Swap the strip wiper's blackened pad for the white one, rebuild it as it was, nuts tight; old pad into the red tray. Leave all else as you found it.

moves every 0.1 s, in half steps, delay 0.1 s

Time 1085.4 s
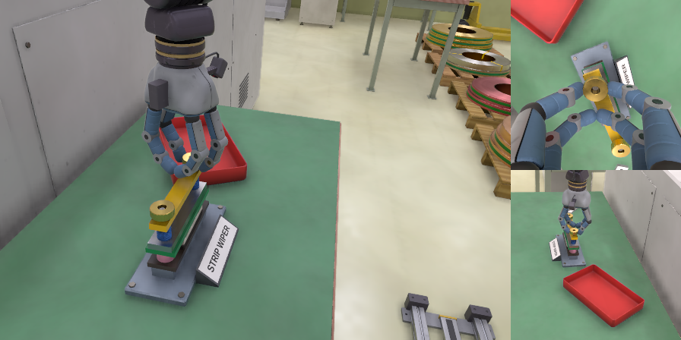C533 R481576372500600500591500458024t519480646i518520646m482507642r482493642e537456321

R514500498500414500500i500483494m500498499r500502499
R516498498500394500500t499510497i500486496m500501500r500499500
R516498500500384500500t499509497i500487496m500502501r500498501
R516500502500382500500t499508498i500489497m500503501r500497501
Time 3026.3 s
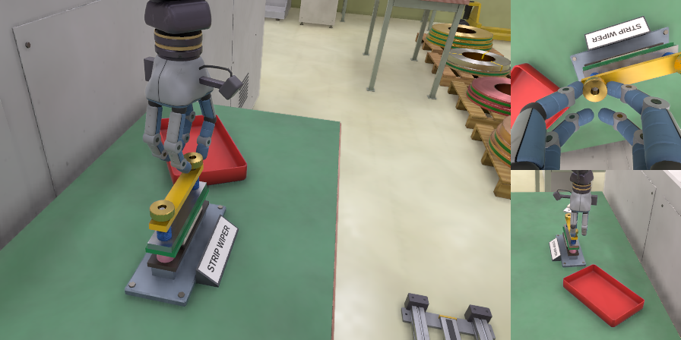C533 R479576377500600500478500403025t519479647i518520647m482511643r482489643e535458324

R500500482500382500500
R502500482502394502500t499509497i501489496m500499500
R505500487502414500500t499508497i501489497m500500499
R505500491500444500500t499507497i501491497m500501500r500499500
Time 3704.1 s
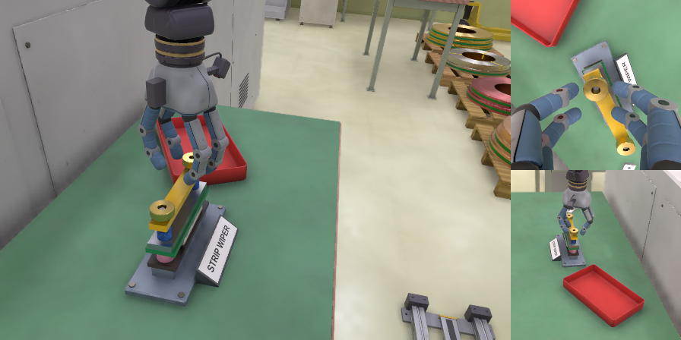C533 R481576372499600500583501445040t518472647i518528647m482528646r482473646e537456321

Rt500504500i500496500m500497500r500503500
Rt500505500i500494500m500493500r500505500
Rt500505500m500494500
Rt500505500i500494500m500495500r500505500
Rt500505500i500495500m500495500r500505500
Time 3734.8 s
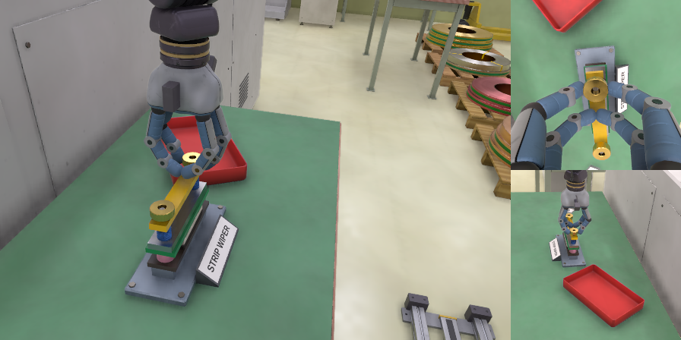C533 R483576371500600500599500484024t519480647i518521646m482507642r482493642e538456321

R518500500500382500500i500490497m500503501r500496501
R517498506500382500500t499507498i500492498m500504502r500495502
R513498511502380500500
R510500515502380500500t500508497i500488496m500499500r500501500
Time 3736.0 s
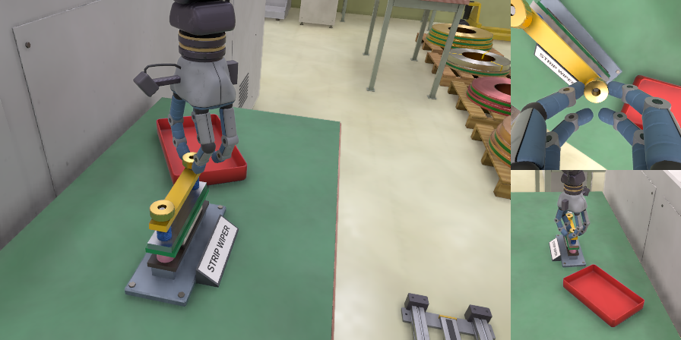C533 R487576379500600500432500574025t519480647i518521647m482511644r482488644e539456324

R483500508500382500500t499507498i501490497
R483500506502382502500i501490497m500499499r500501500
R482500502502380502500t500508497i501490497
R482498500502380502500t499510497i501489497m500497499r500503499
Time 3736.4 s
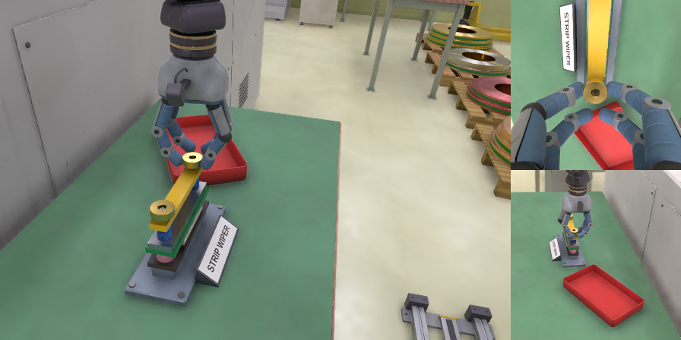C533 R483576380500600500401500490024t519480647i518520646m482511644r482489644e537458325

R481500496502382500500t499510497i501489497
R485498490502382500500t499508497i501490497m500499500r500500499
R484500488500382500500i501491497r500499500
R490500483500380500500i501492497m500502501r500497501
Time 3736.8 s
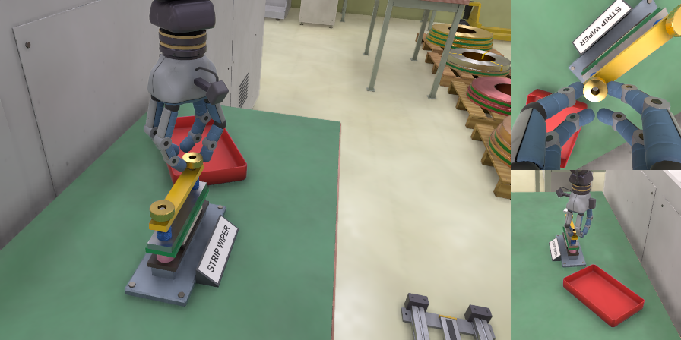C533 R480576378500600500440500420024t519479647i518520647m482509643r482490643e535458325

R490500485502380502500i501492498m500502501
R496498482502382502500t500511497i501490497m500499500r500501500
R500500480500382500500t500512496i501487496m500496499r500504499
R502500482500394500500i501486495m500495498r500505498
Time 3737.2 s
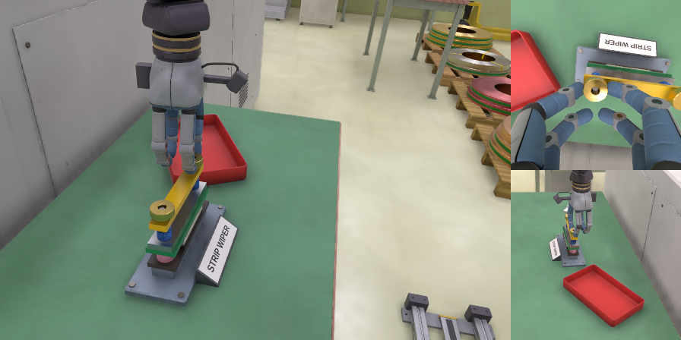C533 R479576376500600500508500400024t519480647i518520647m482510644r482489644e535458324

R504500485500416500500t499510496i501488496m500498499r500502499
R505500491502444500500t499509497i501490497m500502501r500498501
Rt499508498i501492498m500505502r500496502
R500500498500492500500t499507498i501493498r500496502
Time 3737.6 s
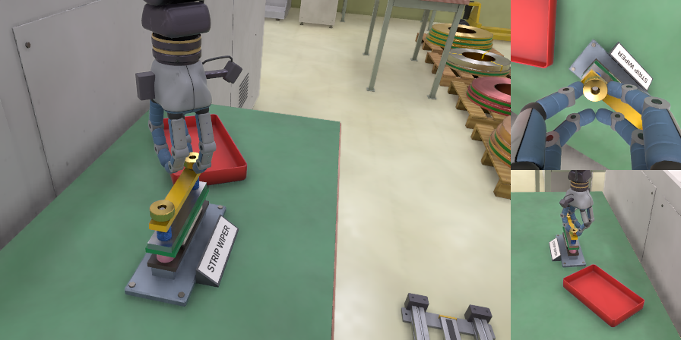C533 R480576373500600501557500418024t519480647i518520646m482508643r482491643e536457322

Ri501494498m500504501r500497501
Rt499506498i501494499r500497501
Ri501495499m500502501
R500500500500504500500t500503499i501497499m500501500r500499500
R500500500500508500500t501500500i500499500m500499500r500501500
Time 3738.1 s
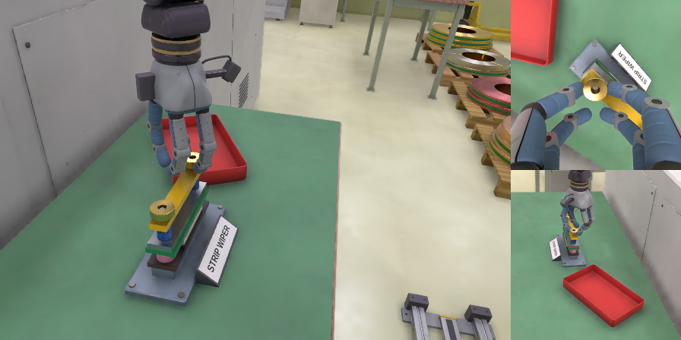C533 R480576373500600500558500418025t519479647i518521647m482512645r482486645e536457322

R498500502500520500500t500499500i500501500
R496500504500536500500m500500499r500500499
R497500508500560500500t500499500i500501500m500501500r500499500
R497500512498588500500i500501500m500502500r500498500
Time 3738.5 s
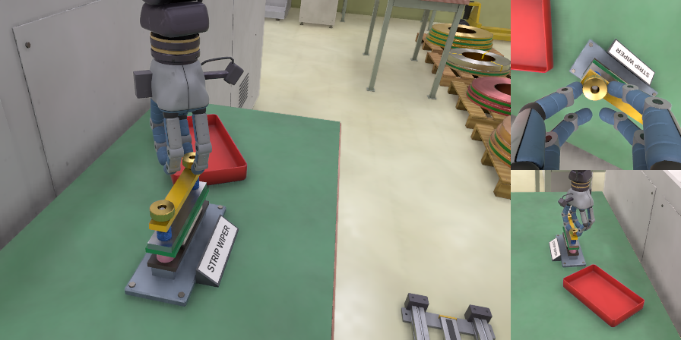C533 R479576374500600501535501407029t519477647i518522647m482512644r482487644e536457323

R500500516498608500500t500495500i500505500m500506501r500494501
R502500518498614500500t500492499i500508499m500513501r500488501
R504500518500616500500t499494499i500506500m500513502r500488502
R508502517500616498500t500499499i500503499m500510501r500491501
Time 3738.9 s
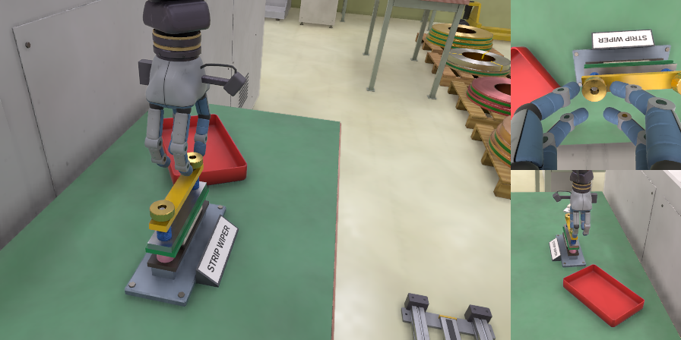C533 R479576377500600500470500405039t519471647i518527647m482520645r482480645e535458324

R512502513498616498500m500506501r500495501
R513500511498616500500
R515500508500616500500t500501500
R517500506500616500500r500499500
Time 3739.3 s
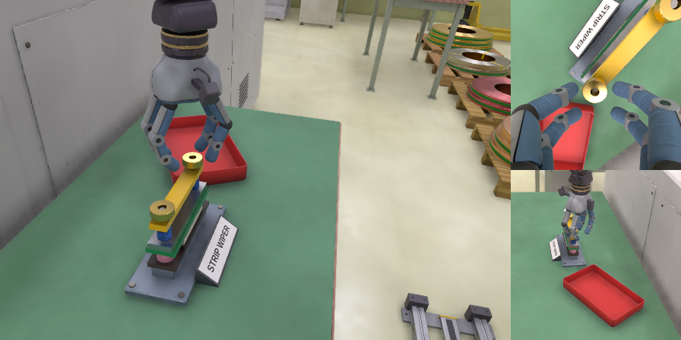C533 R482576380500600500406500466040t519472646i518528646m482527646r482473646e536458326

R518500502500616500500
R518500498498616500500
R515500494498616500500
R515500492498618500500
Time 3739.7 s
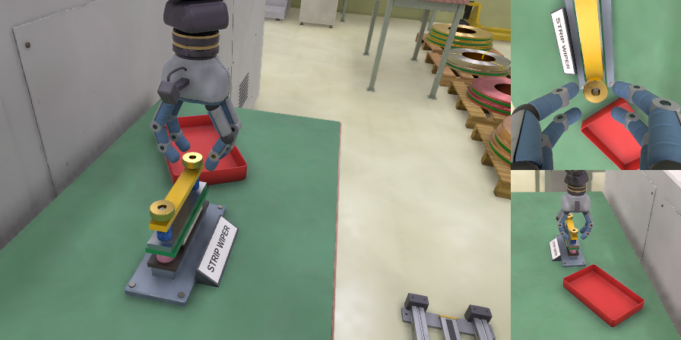C533 R485576380500600500411500545040t519472646i518528646m482528646r482472646e538457325

R513500488500618500500
R511500487500616500500
R507500487500590498500
R503500494498548500500
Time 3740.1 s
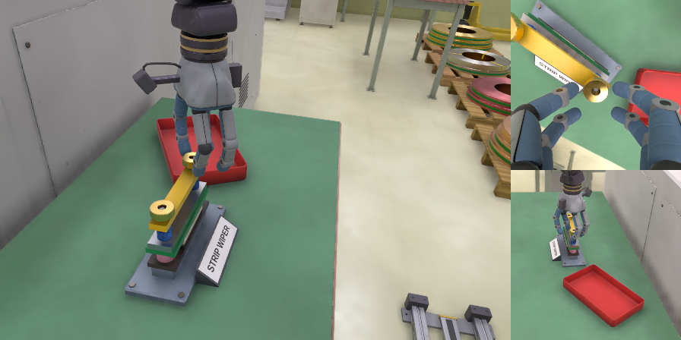C533 R487576377500600500462499592040t519472646i518528646m482528646r482472646e540456324

hold
R500500500500502500500
hold
hold
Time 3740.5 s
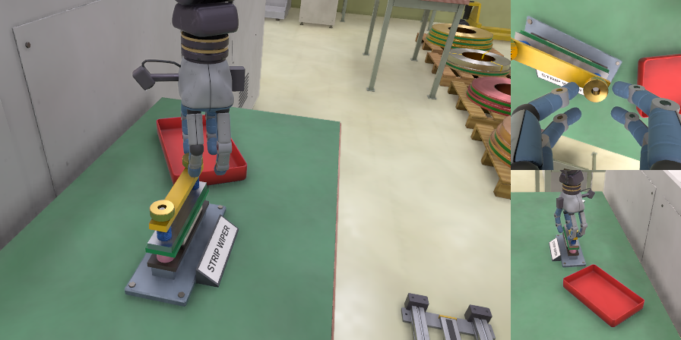C533 R488576377500600500473500596040t519472646i518528646m482528646r482472646e540455323

hold
Rt500503500i500498500m500497500r500503500
Rt500506500i500494500m500495500r500507500
Rt500506500i500491500r500505500
Ri500495500m500495500r500505500
Rt500504500i500496500m500495500r500505500
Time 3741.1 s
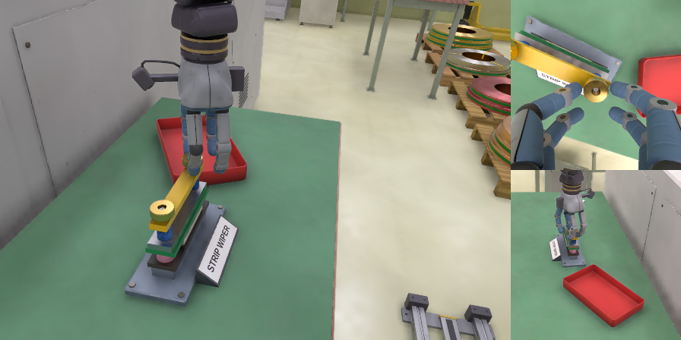C533 R488576377500600500473500596031t519477646i518524646m482524646r482477646e540456323

Rt500504500i500501500
Rt500502499i500497499m500497499r500503499
Rt500506498i500490497m500492497r500508497
Rt500509497i500483495m500487495r500513495
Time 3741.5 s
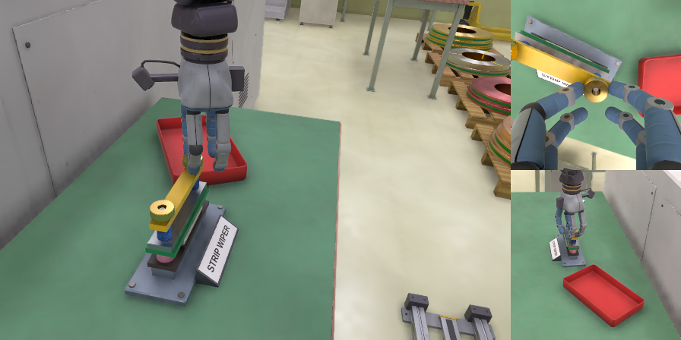C533 R488576377500600500473500596027t519480647i518523646m482519646r482481646e540456323

Rt500510496m500488495r500512495
R500500500500494500500t500512496i500483495m500490497r500510497
R500500502500486500500
R498500504500468500500i500482494r500503499
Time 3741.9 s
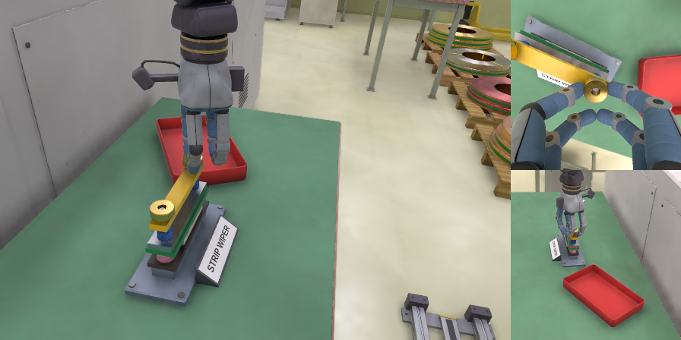C533 R487576377500600500472500596024t519480646i518521646m482507641r482493641e540456323

R497500506500450500500m500497499
R495500509500428500500
R493498511500410500500t499510497i500485495m500499500r500501500
R489500511502398500500
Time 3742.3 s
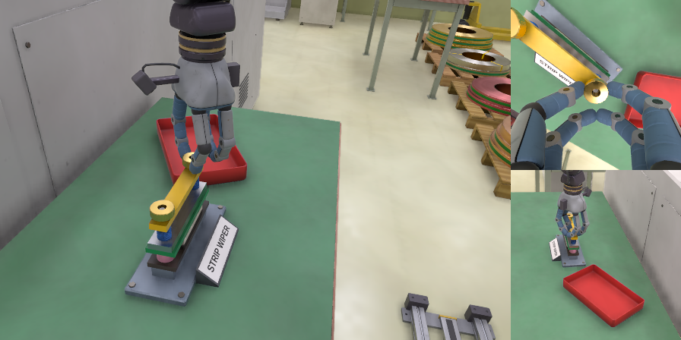C533 R487576378500600500436500577024t520481646i518520646m482507642r482494642e539456325

R487500508502394500500i500485495r500500501
R487500508502394500500t499509497i500487496m500501500
R485500508500394500500t499507498i500489497m500502501r500498501
R484500502500394502500t499506498i501490497m500504501r500497501
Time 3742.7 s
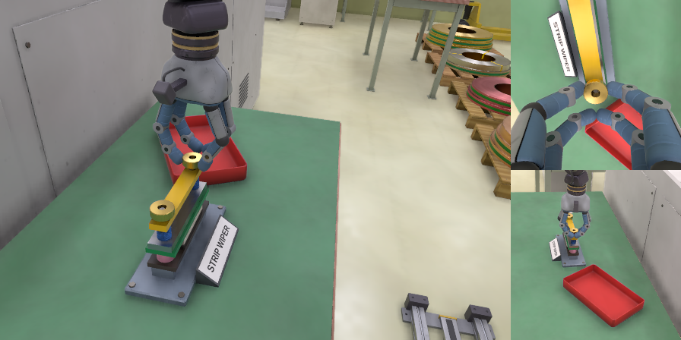C533 R484576380500600500401500515024t520481646i518520646m482508643r482493643e537458326

R484498500500394502500i501492497m500504501r500496501
R484498498502394502500t499506498i501494498m500504501r500495501
R485500492502394500500i501493498m500503501
R487500491502394500500t499508497i501490497m500499499r500501499
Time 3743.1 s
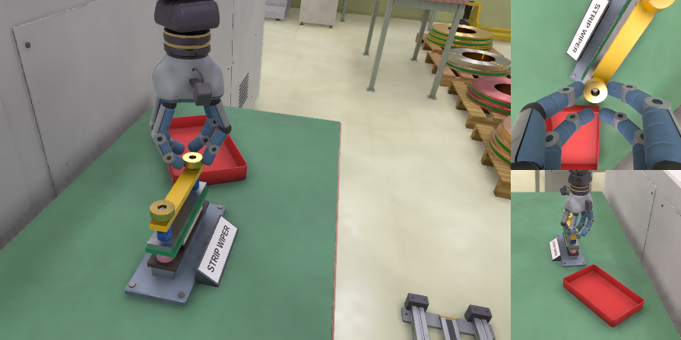C533 R481576380500600500417500445025t519479647i518520646m482512644r482488644e536458326

R490500487500394500500t499512496i501485495m500493498r500507497
R492500485500394502500i501484495m500492497r500509497
R492498485502394502500t499513495i501484494
R498500482502394500500t499512496i501485495m500497499r500503499
